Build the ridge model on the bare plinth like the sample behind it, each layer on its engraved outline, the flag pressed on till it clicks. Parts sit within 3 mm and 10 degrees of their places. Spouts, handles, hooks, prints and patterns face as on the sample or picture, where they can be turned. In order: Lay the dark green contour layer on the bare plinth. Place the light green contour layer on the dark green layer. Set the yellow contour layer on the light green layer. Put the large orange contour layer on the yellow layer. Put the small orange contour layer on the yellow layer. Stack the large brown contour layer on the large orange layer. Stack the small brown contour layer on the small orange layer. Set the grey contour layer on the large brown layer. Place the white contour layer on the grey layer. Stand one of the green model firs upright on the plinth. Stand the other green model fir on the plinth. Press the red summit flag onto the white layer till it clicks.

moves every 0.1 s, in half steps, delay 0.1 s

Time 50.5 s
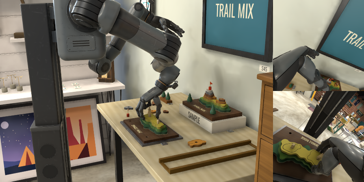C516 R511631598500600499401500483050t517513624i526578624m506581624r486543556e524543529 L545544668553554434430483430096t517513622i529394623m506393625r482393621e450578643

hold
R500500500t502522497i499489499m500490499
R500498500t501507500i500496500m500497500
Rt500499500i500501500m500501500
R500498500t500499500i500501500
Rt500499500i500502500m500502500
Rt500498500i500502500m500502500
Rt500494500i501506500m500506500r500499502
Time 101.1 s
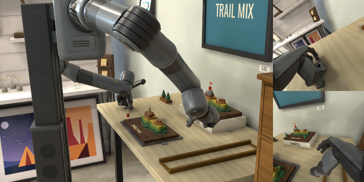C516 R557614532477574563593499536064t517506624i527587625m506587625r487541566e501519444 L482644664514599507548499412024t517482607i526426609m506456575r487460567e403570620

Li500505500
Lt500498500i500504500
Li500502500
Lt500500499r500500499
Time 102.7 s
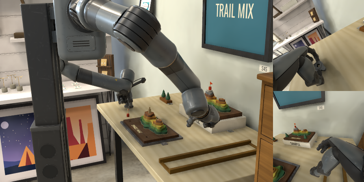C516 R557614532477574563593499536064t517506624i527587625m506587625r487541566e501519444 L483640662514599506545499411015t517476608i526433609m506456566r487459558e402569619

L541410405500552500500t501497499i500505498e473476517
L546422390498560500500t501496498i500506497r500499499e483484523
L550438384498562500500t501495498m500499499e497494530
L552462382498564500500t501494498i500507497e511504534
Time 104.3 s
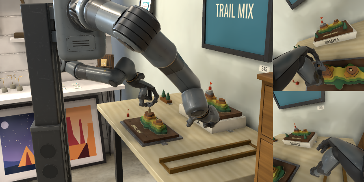C516 R557614532477574563593499536064t517506624i527587625m506587625r487541566e501519444 L510619599511599488434498425016t517476608i526433609m506455564r486458557e410572632

hold
hold
L500502500502502502500
L500506498504502502500
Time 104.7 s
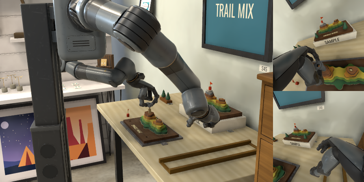C516 R557614532477574563593499536064t517506624i527587625m506587625r487541566e501519444 L510620599511599488434498425015t517476608i526433609m506456566r486457558e410572632

L500510498504502502500
L500510500
L500510500
L500510500
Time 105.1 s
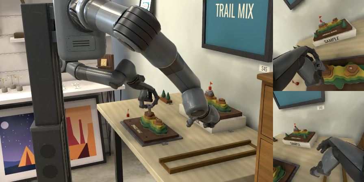C516 R557614532477574563593499536064t517506624i527587625m506587625r487541566e501519444 L510622599509599491433499425015t517476608i526433609m506456566r486457558e411573631

L500510500
L500510500
L500510500
L500510500
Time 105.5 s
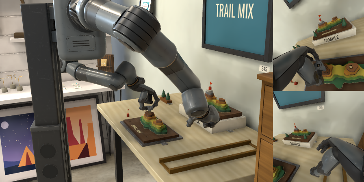C516 R557614532477574563593499536064t517506624i527587625m506587625r487541566e501519444 L510624599509599491433499425015t517476608i526433609m506456566r486457558e411573631

L500512502
L500510500
L500510500
L500512500
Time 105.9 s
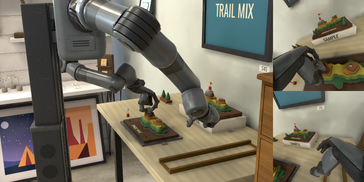C516 R557614532477574563593499536064t517506624i527587625m506587625r487541566e501519444 L510626599509599491433499425015t517476608i526433609m506456566r486457558e411573631

L500512500
L500510500
L500506500
hold
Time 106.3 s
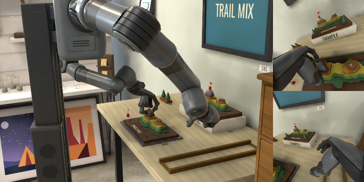C516 R557614532477574563593499536064t517506624i527587625m506587625r487541566e501519444 L510628599509599491433499425015t517476608i526433609m506456566r486457558e412573631

Lt501498499i500504498
hold
Li500505498
Lt501499500i500502500
Lt499500500i500500501
L500500500t500501500i500499500
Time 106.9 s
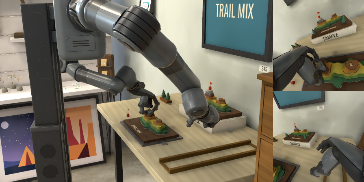C516 R557614532477574563593499536064t517506624i527587625m506587625r487541566e501519444 L510628599509599491433499425015t517476608i526433609m506456566r486457558e412573631

L500498500t500502500i500498500
Lt500503500i500497500
Lt500503500i500497500
Lt500504500i500496500m500500503r500501503
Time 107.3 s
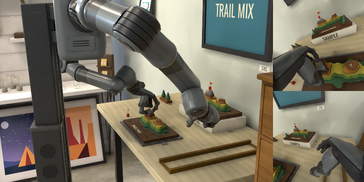C516 R557614532477574563593499536064t517506624i527587625m506587625r487541566e501519444 L510628599509599491433499425018t517478608i526430609m506456566r486457558e412573631

Lm500500506r500502506
Lm500501507r500502507
L500492502t501500500m500500506e504500508
L500480502r500500503
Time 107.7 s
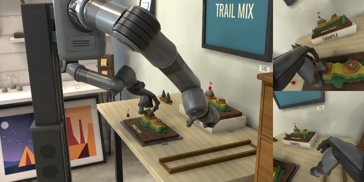C516 R557614532477574563593499536064t517506624i527587625m506587625r487541566e501519444 L510628599509599491433499425024t517482608i526427609m506456571r487459563e412573631

L504466514500502500500i500501500m500500502r500500502
L509458536500506500500t500497499i500504499m500500501r500500501
L516466567500510500500t500498500i500502500m500500501r500500501
L523484599500514500500t500498500i500502500
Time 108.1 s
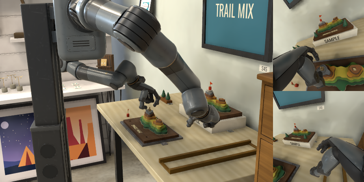C516 R557614532477574563593499536064t517506624i527587625m506587625r487541566e501519444 L511622602509599490432499427022t517481608i526428609m506456574r487460566e411572634

L528496621500516500500t500495500i500504499m500500498r500500498e497458582
L530500631500518498500t500501500i500501500m500499500r500500501e501448590
L533500633500518498500t500497499i500503499m500500499r500500499e503444584
L533500633500518500500t500501500i500498501m500500501r500500501e509442578
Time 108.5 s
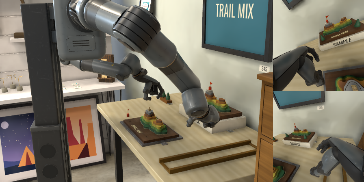C516 R557614532477574563593499536064t517506624i527587625m506587625r487541566e501519444 L517620627508599489424499435017t517477607i526431608m506456574r487460565e411563651

L533500633500518500500e515440574
L533500633500518500500r500500501e520436571
L533500633500518498500i500499500e526432567
L533500633500518498500e534432561
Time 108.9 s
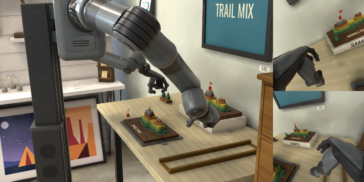C516 R557614532477574563593499536064t517506624i527587625m506587625r487541566e501520444 L524620656506599488415498447018t517478607i526430609m506456574r487460566e414550667

L531500633500518500500
L530498631500518500500
L530502623498518500500
L528506615498516500500
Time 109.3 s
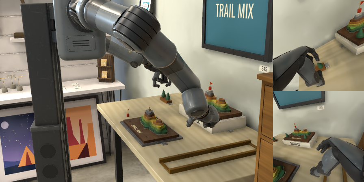C516 R557614532477574563593499536064t517506624i527587625m506587625r487541566e501519444 L531620684504599486409498459019t517478607i526429609m506456575r487460567e424535680

L526510607500514500500
L521524593502510500500
L517540581502508498500e562520502
L514554566500508500500e550558488
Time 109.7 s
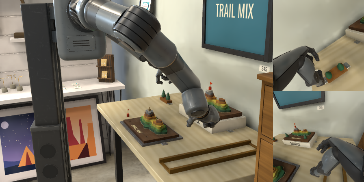C516 R557614532477574563593499536064t517506624i527587625m506587625r487541566e501519444 L537622708503599486405499469019t517478607i526429609m506456575r487460567e441524686

L511570542500506500500
L507578524500504500500
L500560510
L498534502
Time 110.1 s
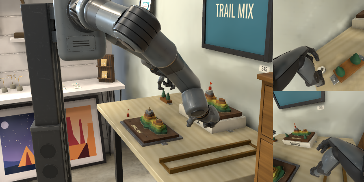C516 R557614532477574563593499536064t517506624i527587625m506587625r487541566e501519444 L539636718503599485404499473019t517478607i526429609m506456575r487460567e451539682

L498512500
hold
L498500500
hold
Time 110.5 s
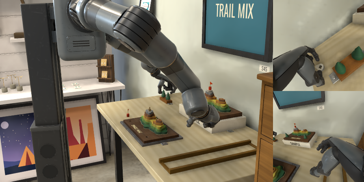C516 R557614532477574563593499536064t517506624i527587625m506587625r487541566e501519444 L539640718503599485404499473019t517478607i526429609m506456575r487460567e453542680

hold
hold
hold
L500506500500502500500
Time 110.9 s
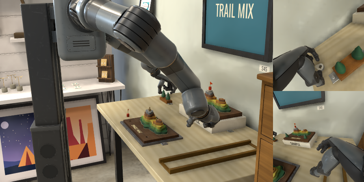C516 R557614532477574563593499536064t517506624i527587625m506587625r487541566e501519444 L539641718503599486404499474019t517478607i526429609m506456575r487460567e453542680

L500512500
L502518498
L502518500t500497500i500503500
L502512500t500495500i500505500
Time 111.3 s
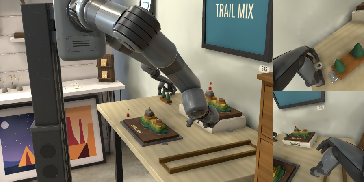C516 R557614532477574563593499536064t517506624i527587625m506587625r487541566e501519444 L539644718502599485403498474019t517478607i526429609m506456575r487460567e454545679

L500506500
L498504500i500505500
Li500505500
Lt500499500i500505500
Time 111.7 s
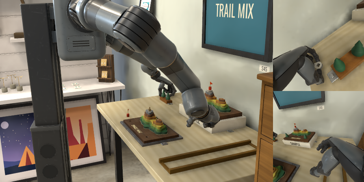C516 R557614532477574563593499536064t517506624i527587625m506587625r487541566e501519444 L539645718503599486403499474011t518473607i526435609m506456575r487460567e455546678

Lt500501500i500501499
Lt500498499i500503498m500500498r500500498
Lt501494498i500505497m500500497r500500497
hold
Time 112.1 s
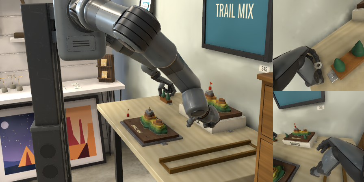C516 R557614532477574563593499536064t517506624i527587625m506587625r487541566e501519444 L539645718502599486403499474010t518473607i525437608m506456574r487460566e455546678

Lt500493498i499507497m500500497r500500497
Li499508497m500500497r500500497
Lm500500497
L500500500m500500497r500500497
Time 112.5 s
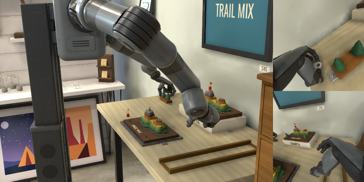C516 R557614532477574563593499536064t517506624i527587625m506587625r487541566e501519444 L539645718502599486403499474009t517472607i525437608m506456570r487460562e455546678

L500490500
L500476500t502494498m500500497r500500497
L498448490500498500500
L493426474500494500500
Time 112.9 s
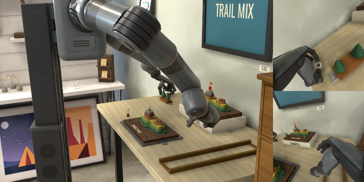C516 R557614532477574563593499536064t517506624i527587625m506587625r487541566e501519444 L539641718502599486403499474009t516472607i525437609m506456567r487460559e454544679

L487428458500490500500m500499497r500499498e449420530
L484438443498488500500e443446516
L486446432496486500500e434476502
L483446417498482500500r500498499e420506489
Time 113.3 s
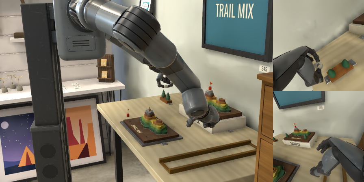C516 R557614532477574563593499536064t517506624i527587625m506587625r487541566e501520444 L536627708503599486405498467009t517472607i525437609m506455564r487459557e443530685

L477444399500476500500e405534471
L470454387500472498500
L468472383500470498500
L468490379500468500500
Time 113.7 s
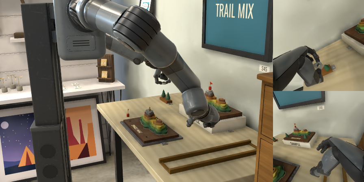C516 R557614532477574563593499536064t517506624i527587625m506587625r487541566e501520444 L531617686506599486412499452009t517472607i525437609m506455563r486457556e424535680

L470500379500468500500
L470502379500468500500e470574433
L470502377500470500500e482568435
L468500375500470500500e490566430
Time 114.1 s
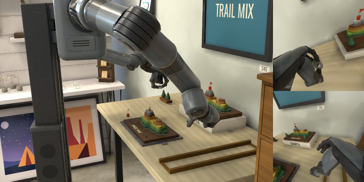C516 R557614532477574563593499536064t517506624i527587625m506587625r487541566e501520444 L525616659510599488426499433009t517472607i525437609m506455563r486457556e414551666

L468500375500470502500e497564426
L470500375500470502500e505560422
L472502375498472500500e509556418
L472500377498472500500e513552414
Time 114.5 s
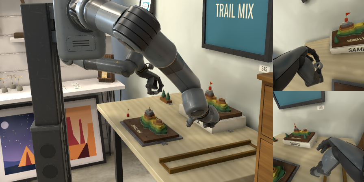C516 R557614532477574563593499536064t517506624i527587625m506587625r487541566e501519444 L518616632512599491443499418009t517472607i525437609m506455563r486457556e413565650

L470502377500472502500e517546409
L472502385500474502500e519536413
L477500401500476500500e517526423
L484502429498484500500
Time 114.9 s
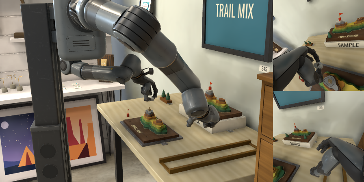C516 R557614532477574563593499536064t517506624i527587625m506587625r487541566e501519444 L512616607514599494461500408009t517472607i525437609m506455563r486457556e416575632

L491506460498492502500
L495512484498496502500
L498518498
L498518502
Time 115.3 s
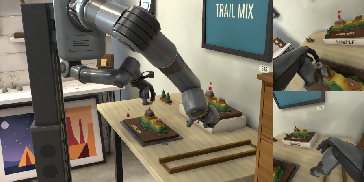C516 R557614532477574563593499536064t517506624i527587625m506587625r487541566e501519444 L510618598514599494467499405009t517472607i525437609m506455563r486457556e417577623

hold
hold
hold
hold
hold
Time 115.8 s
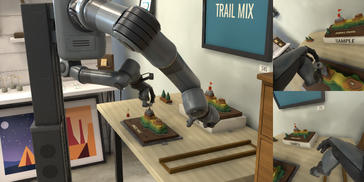C516 R557614532477574563593499536064t517506624i527587625m506587625r487541566e501519444 L510620599514599494467499406009t517472607i525437609m506455563r486457556e417577623

L500502500502504498500
L500506500502512498500
L498510500502514498500
L498510502
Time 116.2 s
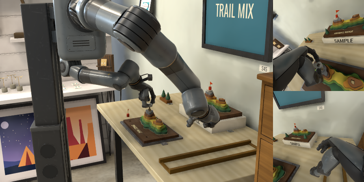C516 R557614532477574563593499536064t517506624i527587625m506587625r487541566e501519444 L510620599515599494462500407009t517472607i525437609m506455563r486457556e417576625

L500510502
L500510500
L500510498
L500510500
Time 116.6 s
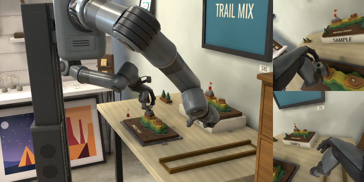C516 R557614532477574563593499536064t517506624i527587625m506587625r487541566e501519444 L509623599515599494461500408009t517472607i525437609m506455563r486457556e416576627

L500510500
L500510500
L500510500
L500508500
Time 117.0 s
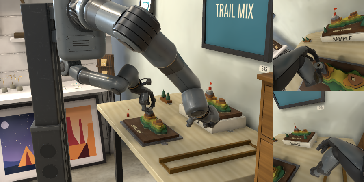C516 R557614532477574563593499536064t517506624i527587625m506587625r487541566e501519444 L509625599515599494460500408009t517472607i525437609m506455563r486457556e416576626

L500506500
L500504500
hold
hold
L500500500t501497499i500504498
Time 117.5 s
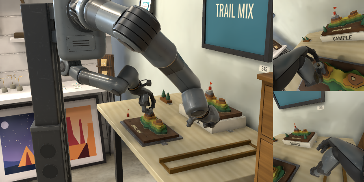C516 R557614532477574563593499536064t517506624i527587625m506587625r487541566e501519444 L509626599515599494460500408009t517472607i525437609m506455563r486457556e416576626

L500498500t499500500i500501500
Lt500501500i500499500
L500498500t500502500i500498500
Lt500503500i500498499
Lt500504501i500497500
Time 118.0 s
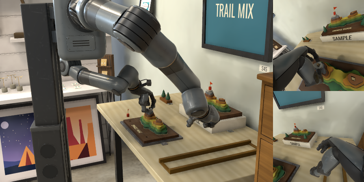C516 R557614532477574563593499536064t517506624i527587625m506587625r487541566e501519444 L509626599515599494460500408012t517473607i526435609m506455563r486457556e416576626

Lt500504500i500496500
Lm500501505r500502504
Lt501501500m500500506r500501505e506502512
Li500499500m500500506r500501505e523502535
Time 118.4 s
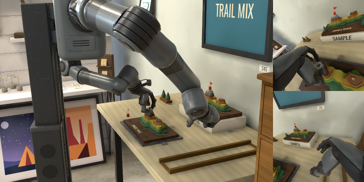C516 R557614532477574563593499536064t517506624i527587625m506587625r487541566e501519444 L509626599515599494461500408018t517478607i526431609m506456566r487458558e416576626

Lm500500506r500501506e542502557
Lm500500505r500501505e552500566
L500500500m500501505r500501504e556496564
L500498500t500502500i500498500r500501502e556492558
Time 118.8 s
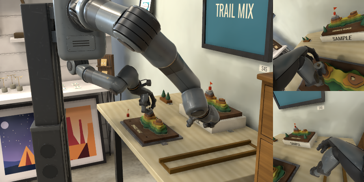C516 R557614532477574563593499536064t517506624i527587625m506587625r487541566e501520444 L509626599516599494461501408018t517478608i526430609m506456573r487459565e424576637

L500488504500502502500t500503500i500496500e537492543
L502474512498506500500r500500501
L511460538496518498500
L520454571496530496500
